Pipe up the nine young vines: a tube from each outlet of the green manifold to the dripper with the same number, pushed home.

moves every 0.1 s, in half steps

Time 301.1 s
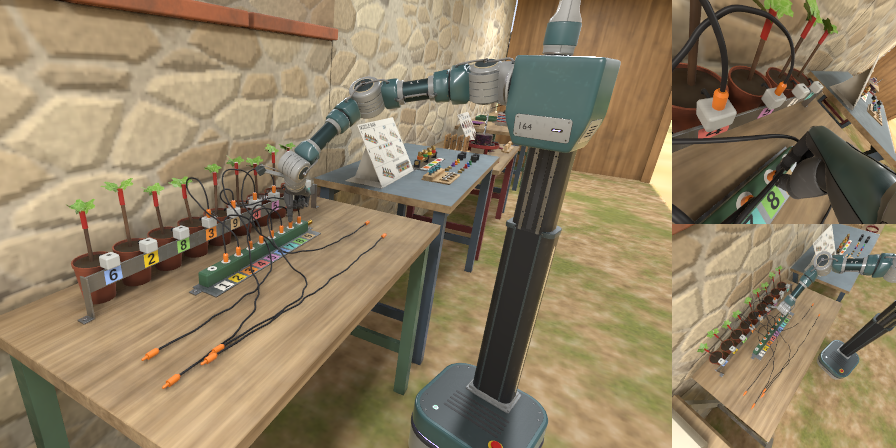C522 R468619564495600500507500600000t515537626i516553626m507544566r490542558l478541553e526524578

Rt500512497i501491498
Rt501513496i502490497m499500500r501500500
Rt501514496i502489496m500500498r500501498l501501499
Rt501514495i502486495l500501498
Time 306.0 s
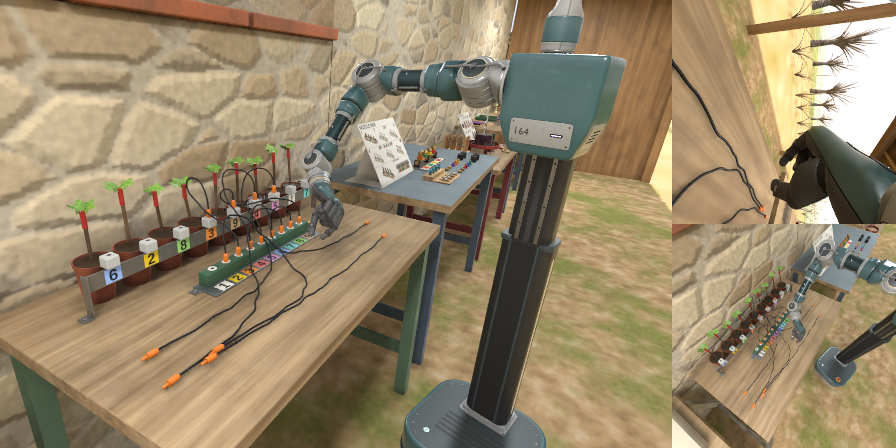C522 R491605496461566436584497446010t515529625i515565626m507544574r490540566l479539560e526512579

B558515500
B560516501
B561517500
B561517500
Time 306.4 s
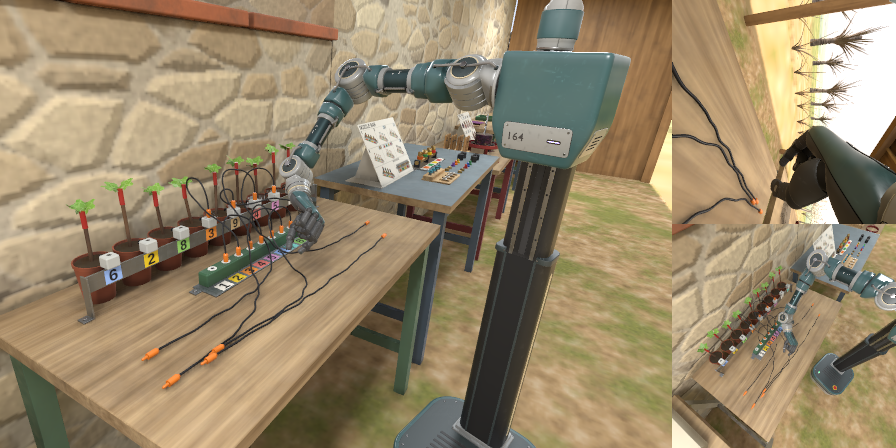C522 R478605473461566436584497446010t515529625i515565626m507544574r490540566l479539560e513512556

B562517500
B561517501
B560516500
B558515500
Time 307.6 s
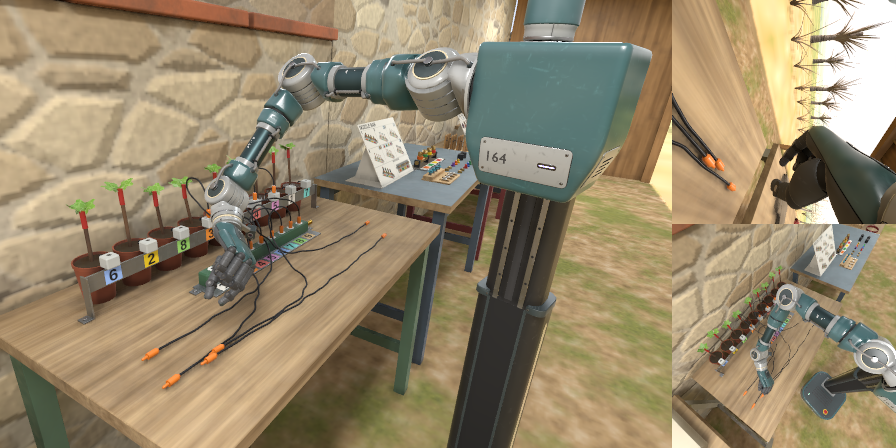C522 R447605417461566436584497446010t515529625i515565626m507544574r490540566l479539560e483512501

B514504500
B507502500
hold
hold
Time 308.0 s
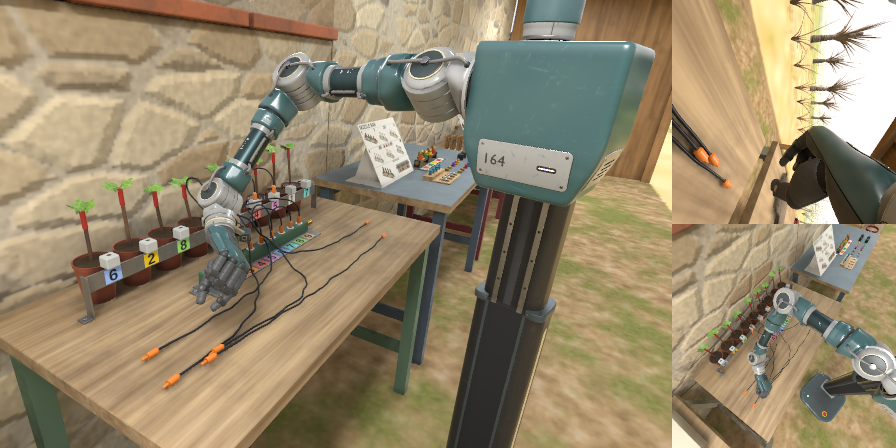C522 R446605414461566436584497446010t515529625i515565626m507544574r490540566l479539560e481512497

hold
hold
hold
hold
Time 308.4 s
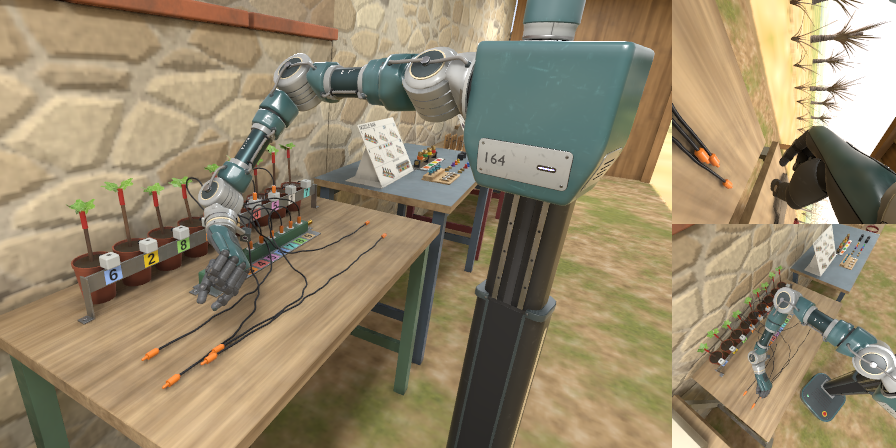C522 R446605414461566436584497446010t515529625i515565626m507544574r490540566l479539560e481512497

hold
hold
hold
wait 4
R502512500t500503500i500496500
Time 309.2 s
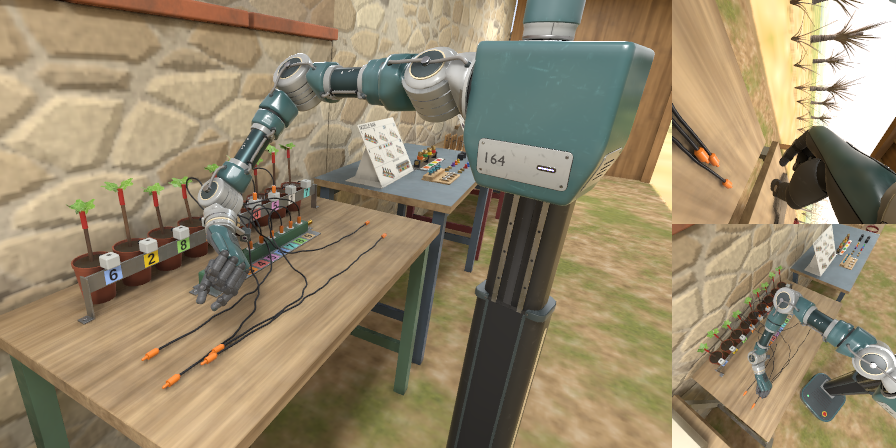C522 R446605414461566436584497446010t515529625i515565626m507544574r490540566l479539560e481512497

R502530500500502500500t500505500i501494500
R502554502500504500500t500505500i501493500
R502572502500504500500t500505500i501495500
R502584502500504502500t500502499i500497499
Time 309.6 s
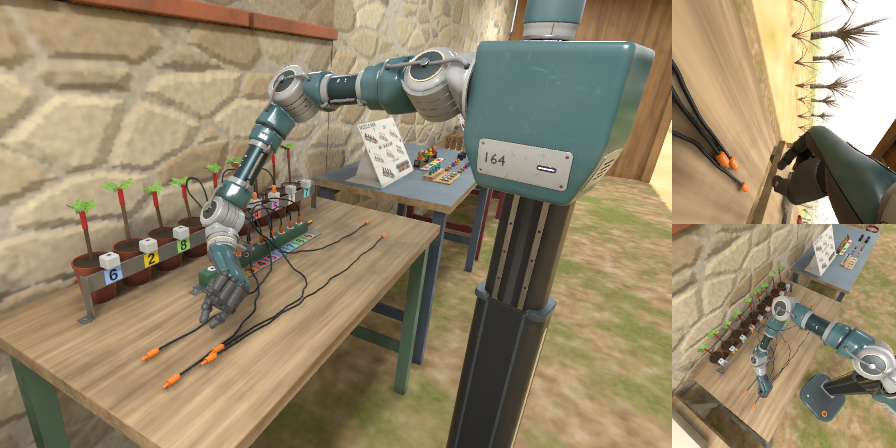C522 R445618414460566436583496444001t515535625i516558626m506544574r490540566l479539560e478518494

R502584502500506502500t500506498i501493498m500500499r500500499l500500499
R502570502t500501500i500498500m499500500r499500500l500501500
R502554502502502500500t500504499i500496499m500500499r500500499l500500499
R502536502t501506498i501494497m500500497r500500497l501501498
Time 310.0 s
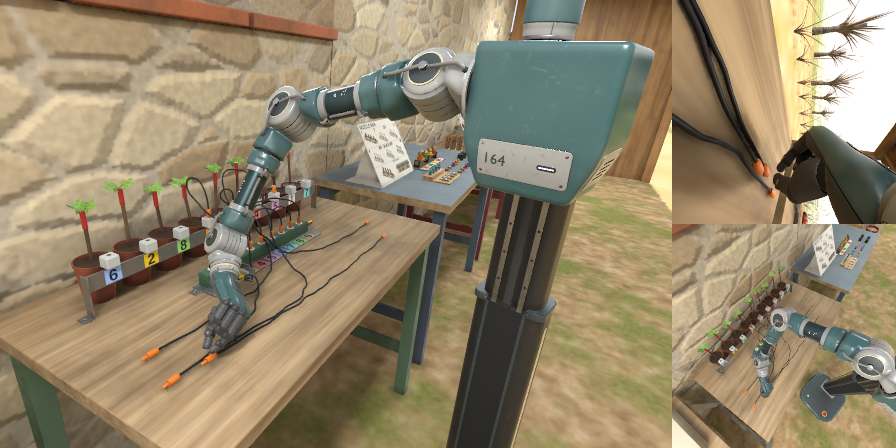C522 R445632414458566438582497442000t515538624i516553625m506544573r490540566l478539559e477529488

R502524502t500500501i500502500m500500501r500500501l501500500
R502514500r500500501l500500501
R502508500m500500502
R502504500
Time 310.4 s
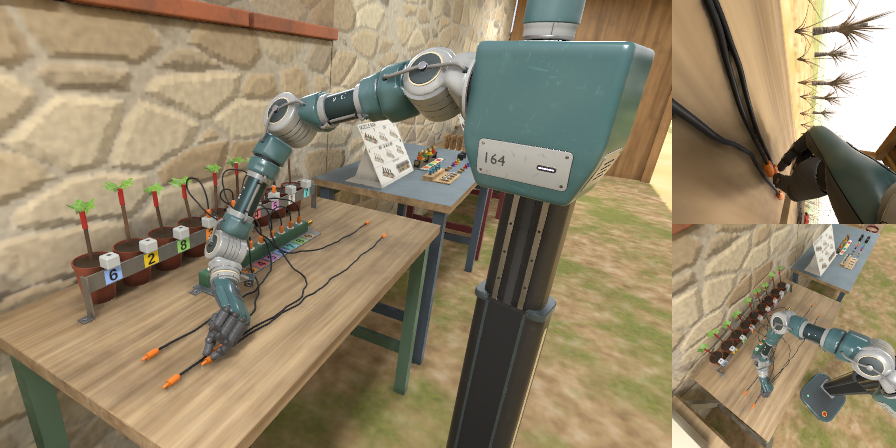C522 R445635414458566438582497442000t515537625i516556625m506544574r490540566l478539559e477532486

hold
Ri500501501
hold
hold
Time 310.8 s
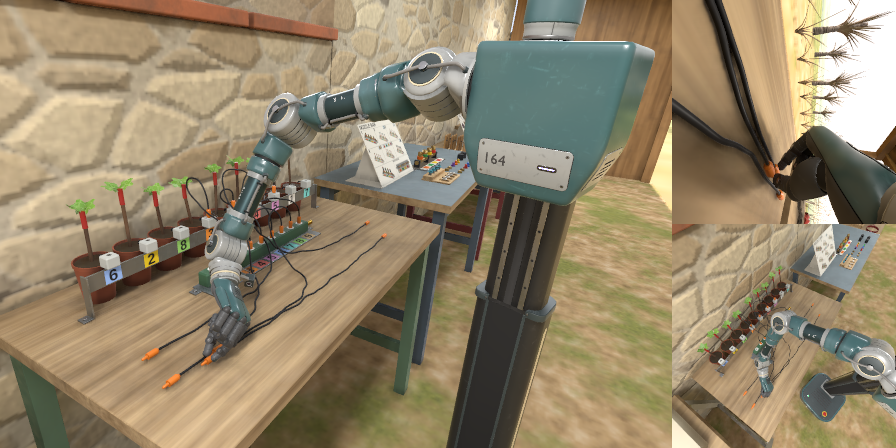C522 R445635414458566438581497442000t515537625i516558626m506544574r490540566l478539560e477532486

Ri500499500
hold
Ri500498499
R501498494500498500500
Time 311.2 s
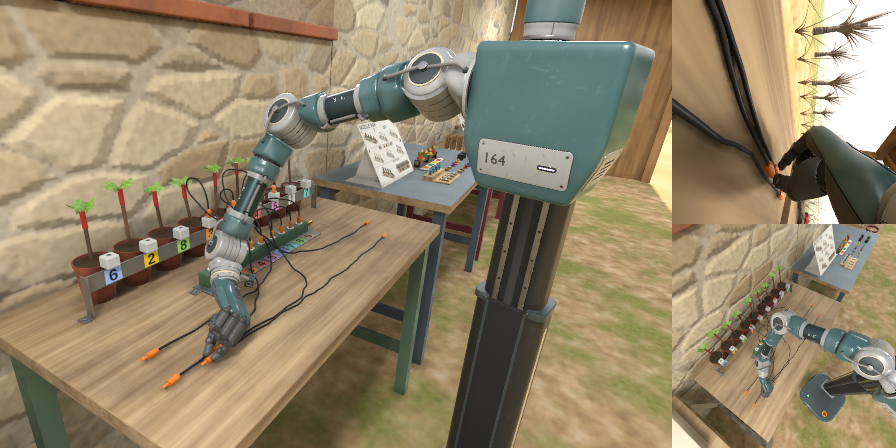C522 R445635414458566438582497442000t515537625i516557626m506544574r490540566l478539560e477532486

R500498488500494500500i500498499
R500498480500486500500
R499498476500482500500t500501499
R496500472500480500500
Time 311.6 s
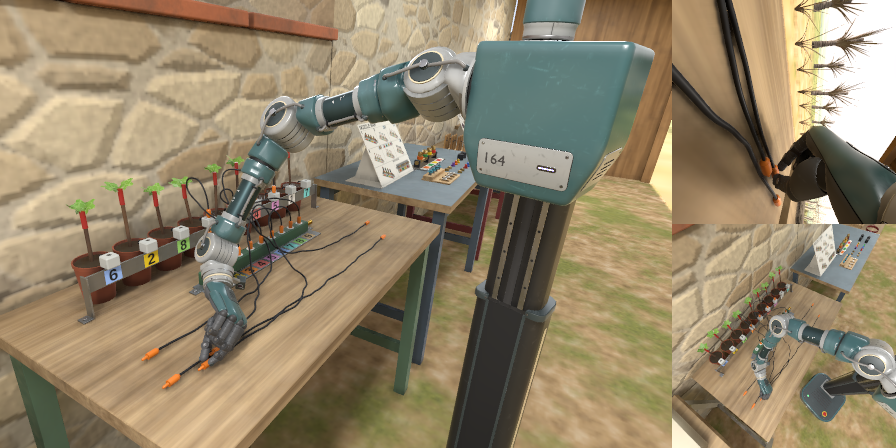C522 R445635411464566435586497449000t515537625i516556625m506544574r490540566l478539560e475534483

R496500472500480500500
R497498476500484500500
R499498484500490500500
R502498491
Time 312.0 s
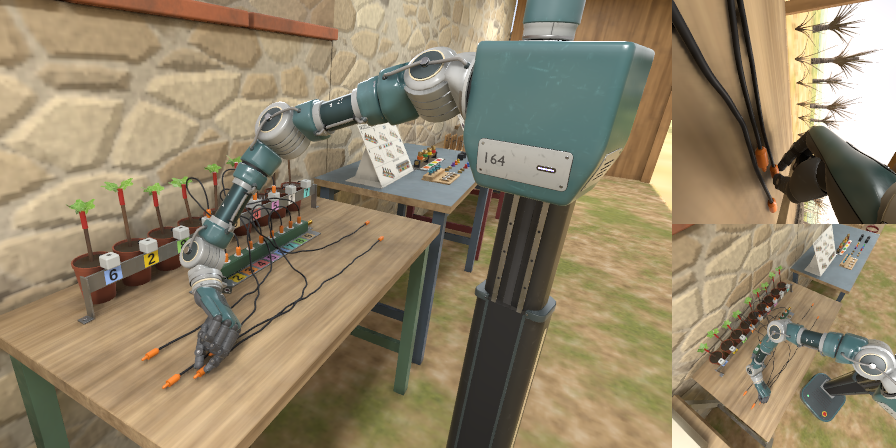C522 R444635405472566431591497460000t515537624i516556625m506544574r490540566l478539560e473537478

hold
hold
Rt500501500
hold
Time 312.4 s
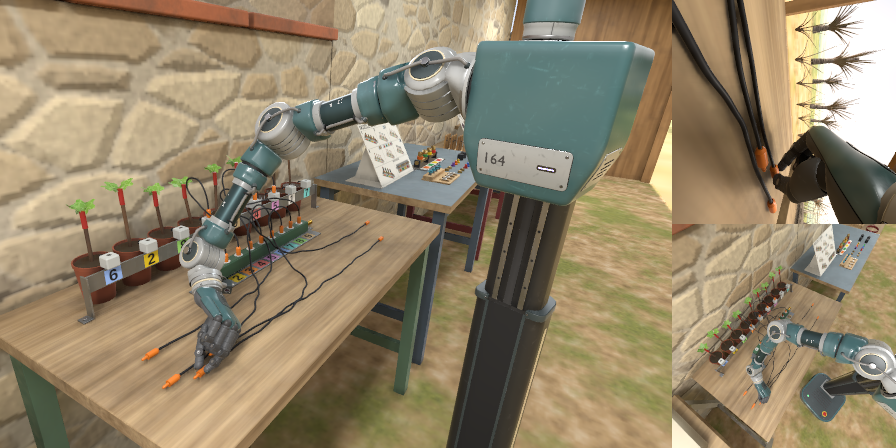C522 R444635405472566431591497460000t515537624i516556625m506544574r490540566l478539560e473537478

hold
R502500500
R502502500
hold
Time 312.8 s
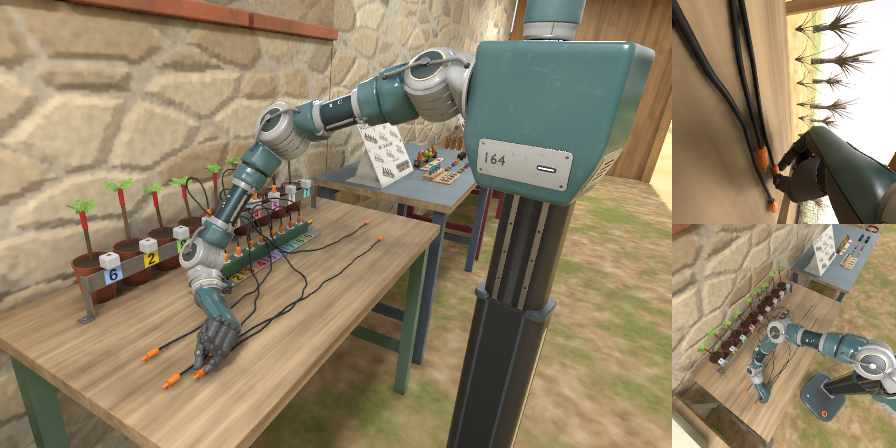C522 R444635405472566431591497460000t515537624i516556625m506544574r490540566l478539560e473537478

hold
R504488499t501498500i499502500
R502476502498500502500t501492500i499508500
R501458506493500504500t501491500i499509500
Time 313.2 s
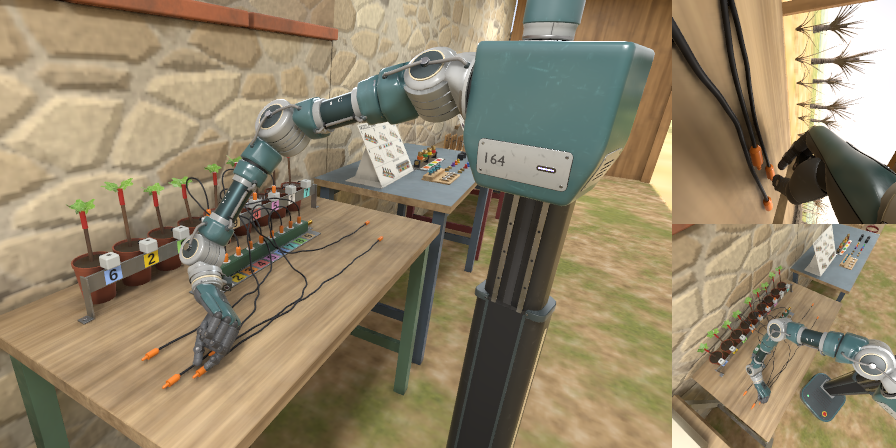C522 R444633406471566431591497460001t515535624i516558625m506544574r490540566l478539560e473535479

R502450508489500504500t500494500i499507500
R504454509489500504500i500503500
R503466505491500504500
R503482504
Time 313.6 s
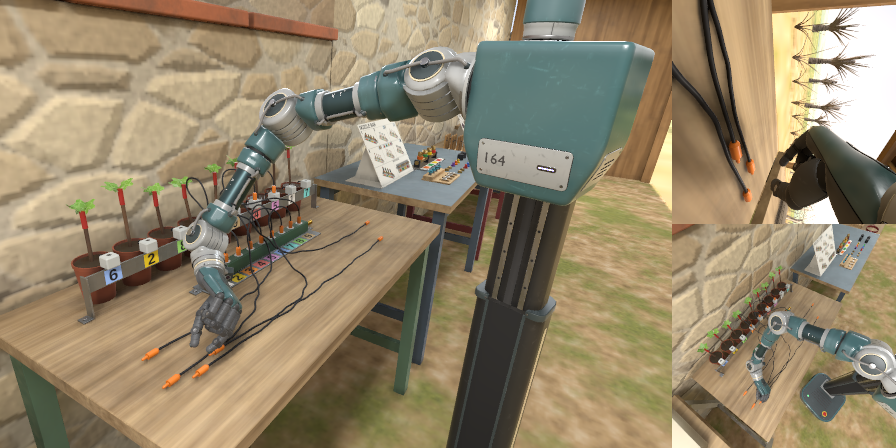C522 R444623407469560426591497460010t515529624i515565625m506544574r490540566l478539560e475530484

hold
hold
hold
R504510499500504502500
R504524497500508502500
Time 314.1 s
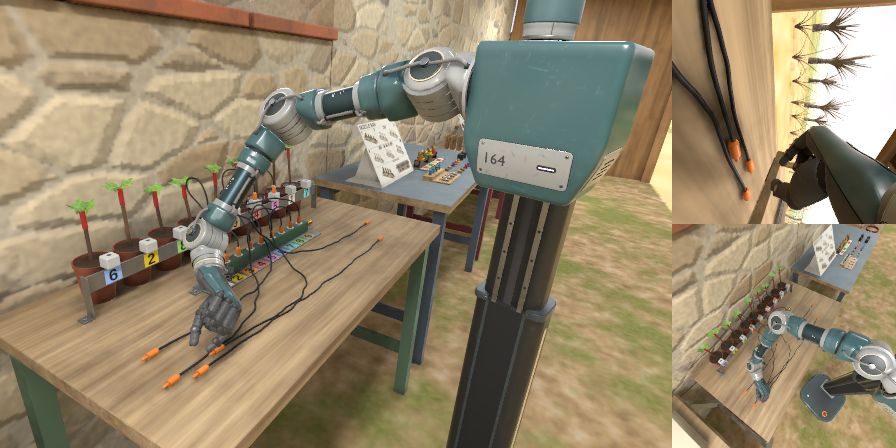C522 R444624407468559426591497459010t515529624i515565625m506544574r490540566l478539560e475530485

R504540497500512500500
R504550497500514500500e500532480
R504548497
R504538497500506502500
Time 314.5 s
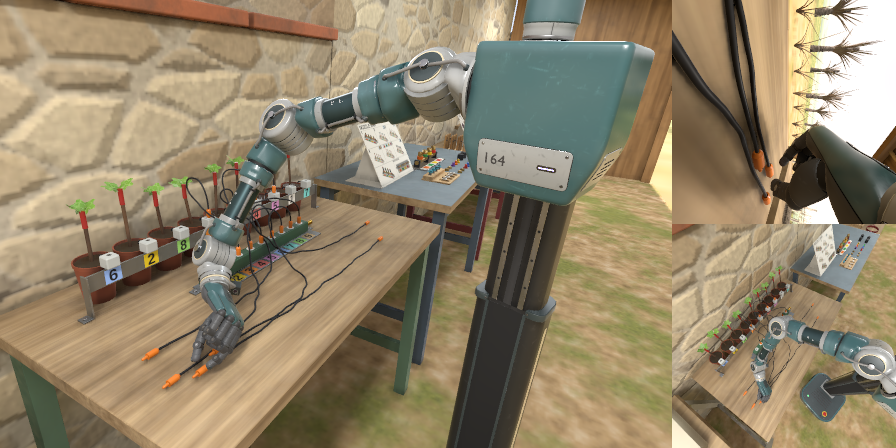C522 R444633406463559429588497452010t515529624i515565625m506544574r490540566l478539560e475536481

R504526501
R504516501
hold
R502504500
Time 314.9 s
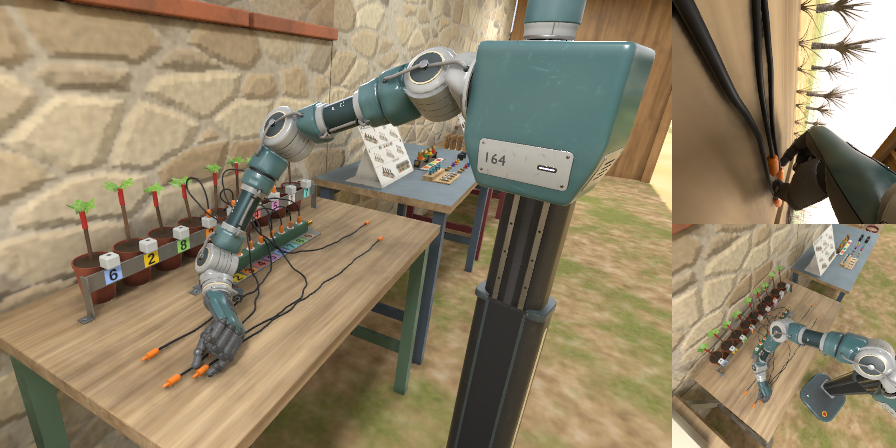C522 R444637407461559429587498451010t513529624i515565625m506544574r490540566l478539560e475539480

Rt503500500
hold
Rt503503500i500498500
Rt502504500i500496500
R502506500i500495500
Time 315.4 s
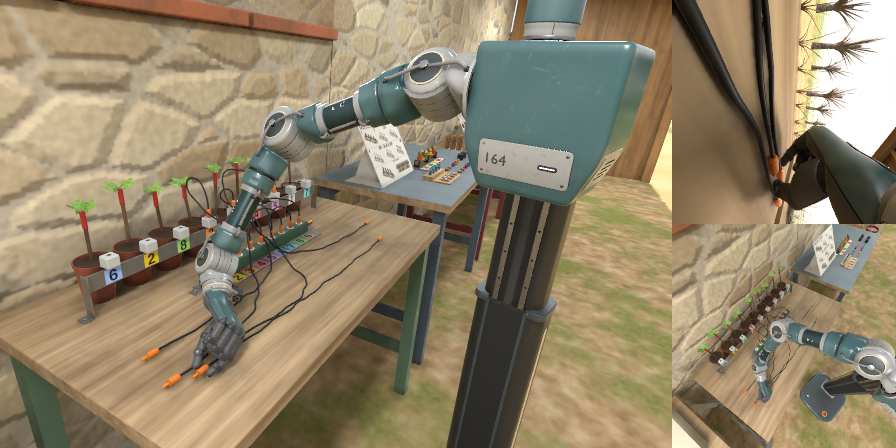C522 R444637407461559429587498451009t513530624i515564626m506544574r490540566l478539560e475539480

Rt503504500i501494500
Rt502503501i501494500
Rt501503501i501493500
Rt501504500i501492499
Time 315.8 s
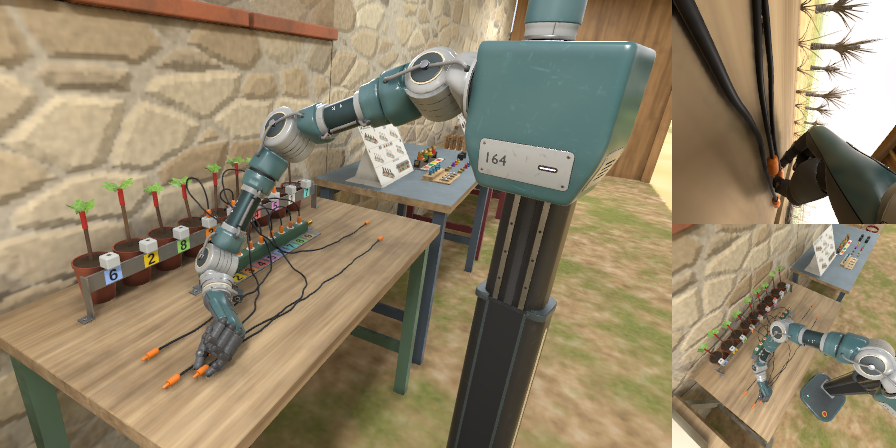C522 R444637407462559429587497451004t514533625i515562626m506544574r490540566l478539560e475539480

Rt501506500i501491499
R500506498i501490498
Rt502508497i502488496m500500499r500500499l501500499
Rt502514494i503482493m500500497r500500497l501500497
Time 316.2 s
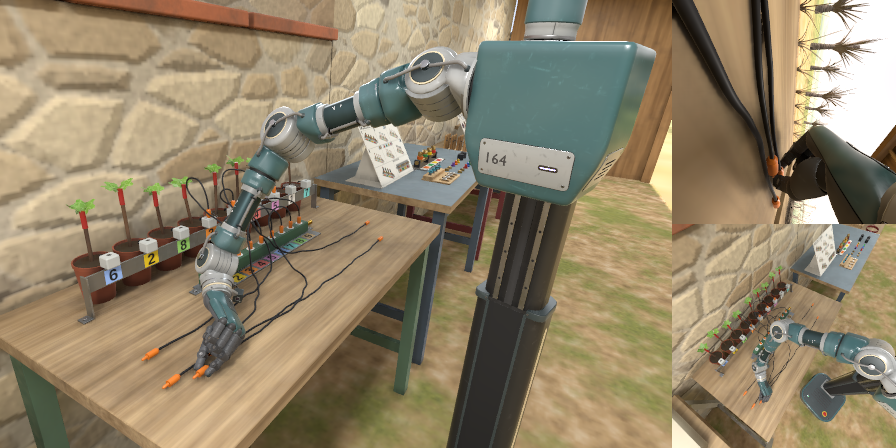C522 R444637407462559429587497451001t514536625i515560627m506544574r490540566l479539559e475539480

Rt503519492i504477490
Ri504477491m500500497r500500497
Rm500500497r500500497l501500498
Rt502517494m500500497l501500498
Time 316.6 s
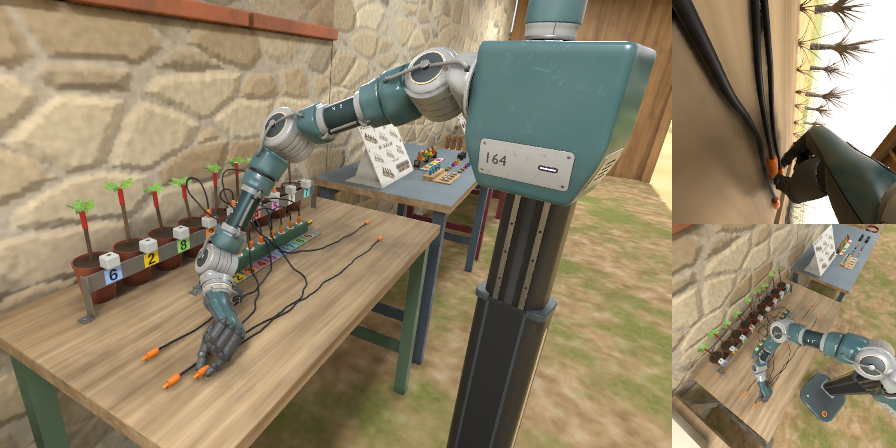C522 R444637406462559428587497451000t514537624i515559627m506544570r490540562l479539556e475539479

Rm500500497r500500497l500500498
Rm500500497r500500497l500500498
R498500502
R498490502m500500497r500501497l500501498
R499472504504498499500
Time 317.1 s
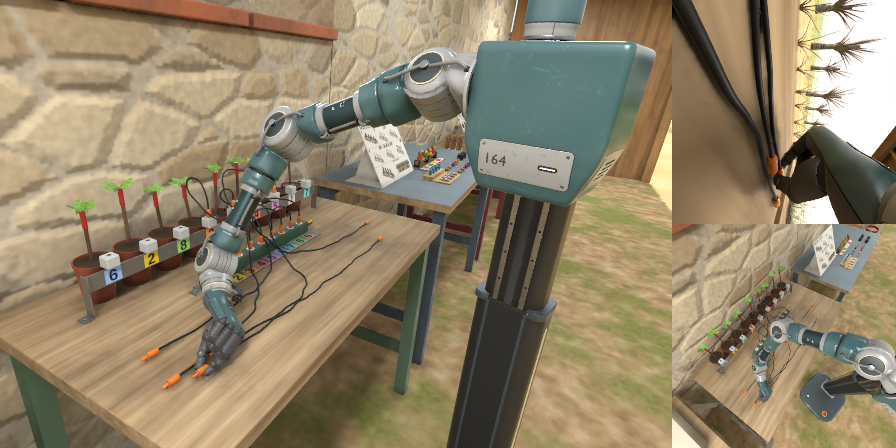C522 R444636407462559429587497451000t514537624i516558626m506544566r490540559l479540553e475539480

R499454506507494496500t503515495i503481493m500500497l500501498
R497444517515488493500t502510497i502487496m500500497r500501499
R496440527522482489500t502508497i502489496m500501498l500501499
R490442539534474485500r499502499
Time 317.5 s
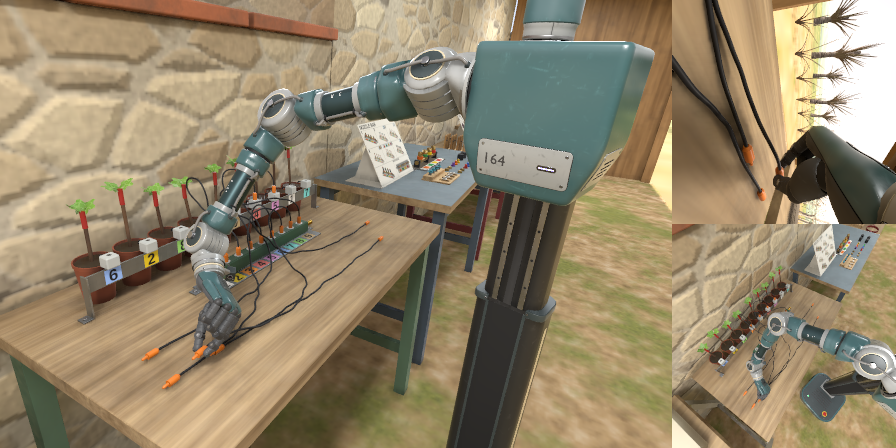C522 R443626410470568433590497457001t514536624i516558626m507545563r490541557l478541551e474529484

R485446548543466483500t502510497i502488496
R481448557550464485500t502513496i502487496
R484450559555462489500t502515495i502486495
R486452558558462492500t502517495i502484494
